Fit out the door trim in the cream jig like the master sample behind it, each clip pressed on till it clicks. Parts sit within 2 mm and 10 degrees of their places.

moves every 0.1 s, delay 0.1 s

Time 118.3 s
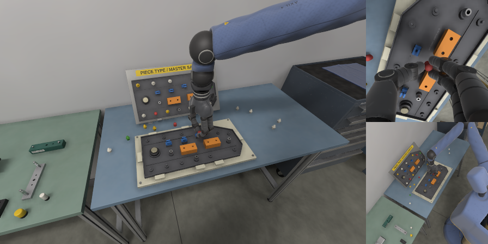C543 R510630371504600496557495418006t500484676i515512678m485513678e604503358 E498543

R457499460499509501500e468501512
R457499460499509501500e466504513
R460499462499509500500e465503512
R463499466499508500500e467504511
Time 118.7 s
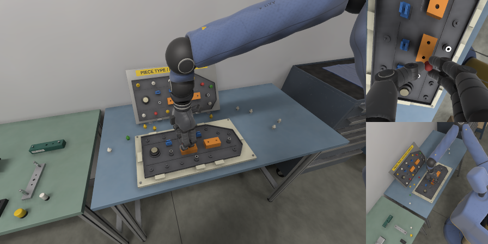C543 R493630355503600495546495411006t500484676i515512678m485513678e589502363 E498543

R469500471499508500500e472504509
R475502477499509501500
R483510484500509501500
R490517490500509500500
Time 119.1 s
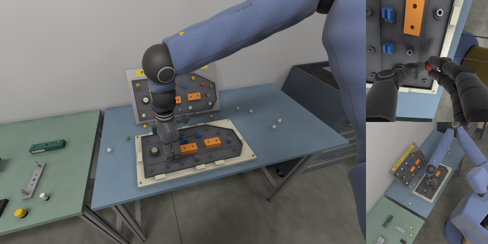C543 R482631345502600495536494407006t500484676i515512678m485513678e580503366 E498543

R496518495499507500500
R498514498499505500500
R499508499
R499504499
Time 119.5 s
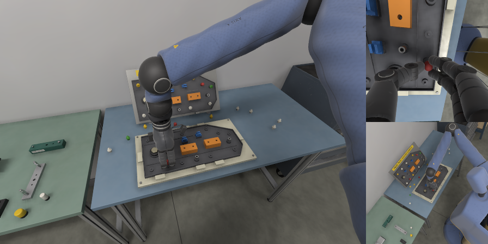C543 R479638343502600494526493404006t500484676i515512678m485513678e576510369 E498543

hold
R499500499
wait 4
R499500500
R499500501
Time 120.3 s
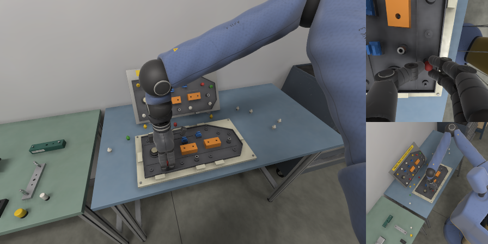C543 R479639343502600494526494404006t500484676i515512678m485513678e576511369 E498543

R499501501
R499501500
R499502499
R499502499
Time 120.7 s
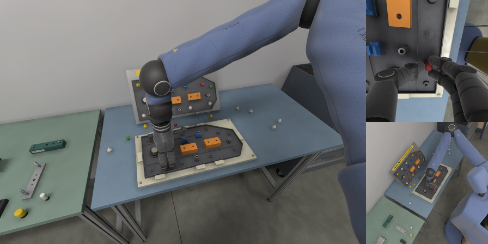C543 R479640343502600494526493404006t500484676i515512678m485513678e576511369 E498543

R499503499
R499503499
Rt500505498i500497499
hold
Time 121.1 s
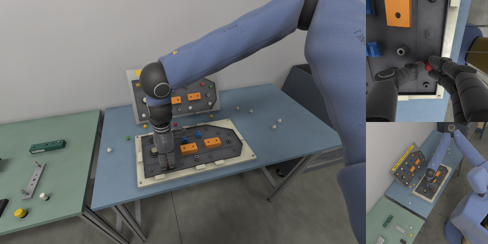C543 R479641343502600494526493404006t500484676i515512678m485513678e575513370 E498543

hold
R500502499t500511495i500492497m500492497
R500506499t500520491i500484494m500485494e501503501
R499508499t500527486i500479490m500479490
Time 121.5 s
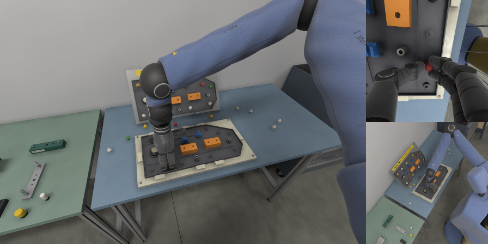C543 R479642343502600494526494404005t500485676i515513678m485513678e576513370 E498543

R499508499i500481491
R499510499
R500511498i500480491
Rt500524488
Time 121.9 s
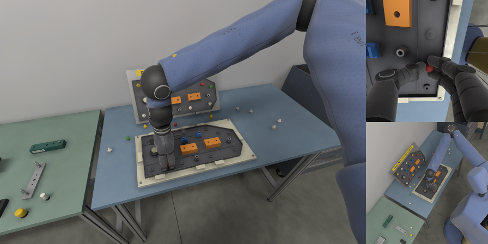C543 R479643344501600494525494404001t500488674i515510677m485512677e575514371 E498543

hold
hold
R500505498t500512495i500490496m500490496
R500501498t500499500i500499500m500499500
R500500498t500499500i500501500m500501500
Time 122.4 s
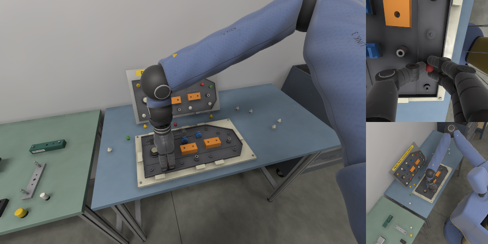C543 R479643344501600493525493404002t500487675i515510677m485513677e575513370 E498543

R499499498t500498500i500502500m500502500
R499496498t500499500i500502500m500502500
R499493498
R499490498m500501500
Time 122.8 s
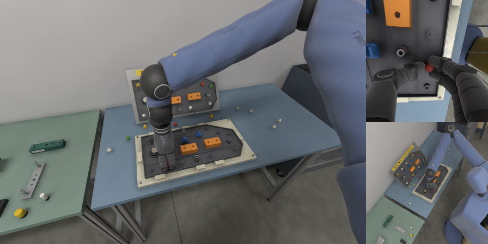C543 R479642343502600494525493404007t500485675i515513677m485515677e575512370 E498543

R499488499t500501499i500501499
R499486499
R499484499500501500500t500497501i500506501m500503501
R499485503501505500500t500495502i500506501
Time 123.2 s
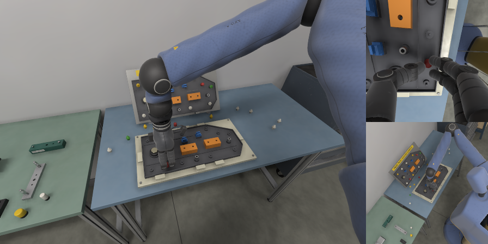C543 R479637343501600494525494403006t500485674i515513677m485516677e576510369 E498543

R500488507501509500500t500494502i500505501m500504501
R501493513500514500500i500503500e510498497
R502497519500517500500i500502500
R502499527500519500500
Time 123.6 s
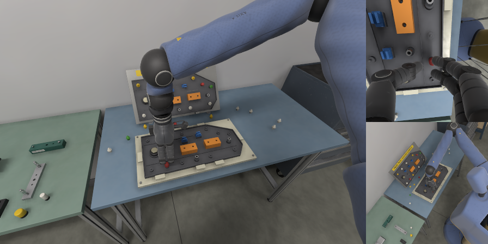C543 R480633349500600494507494400017t500479676i515519678m485520678e580507367 E498543

R503499533501520500500
R503499538501520500500
R503499540501520500500e511505499
R504499539501519500500
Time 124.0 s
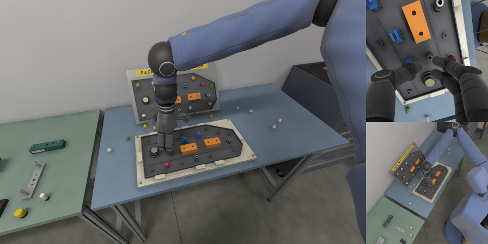C543 R481633362499600495482495402018t500479676i515520678m485520678e584510367 E498543

R504498539501519500500
R504499539501520500500
R504499540501520500500
R503499540501520500500e501507502
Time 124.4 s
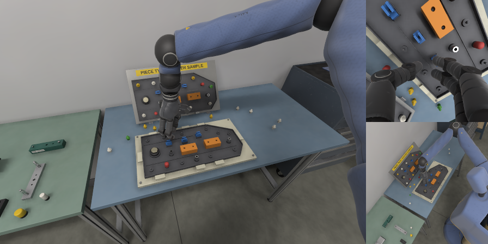C543 R483633381497600496452495413018t500479676i515520678m485520678e588513367 E498543

R503499540501519500500e500506502
R503499538501519500500e500507502
R503499535501520500500e501508502
R503500531500520500500
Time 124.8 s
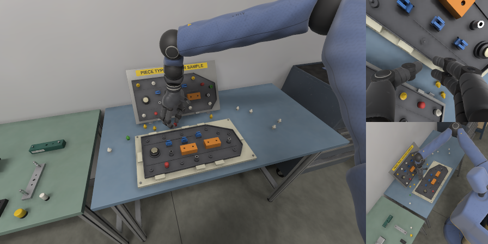C543 R485633397496600496429495430018t500479676i515520678m485520678e588515368 E498543

R502502527500519500500
R502508522500519501500
R501513516501520501500
R501515509501520500500
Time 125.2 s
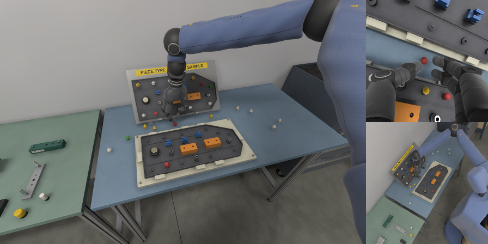C543 R486637407494600497412493453018t500479676i515520678m485520678e589521369 E498543

R500513504500518500500
R499509500500515500500e502511502
R499505499500510500500e502507501
R499501499500506500500e501505501
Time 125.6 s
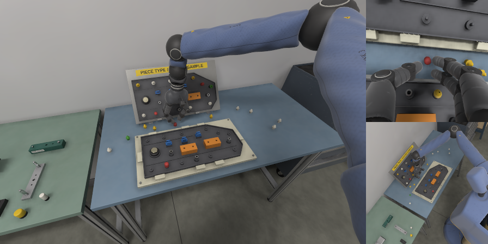C543 R486641408494600498404493472018t500479676i515520678m485520678e589525370 E498543

hold
hold
hold
R498504498
R498510498
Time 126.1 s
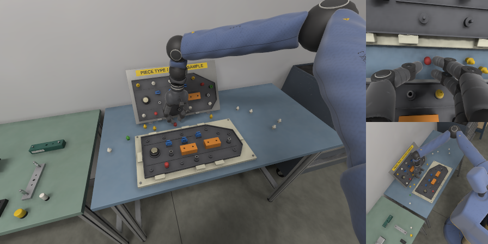C543 R486642409493600498403493475018t500479676i515520678m485520678e589526370 E498543

R498515499
R499515499t500503500i500497500m500496500
R499512499t500504500i500496500m500495500
R499507499
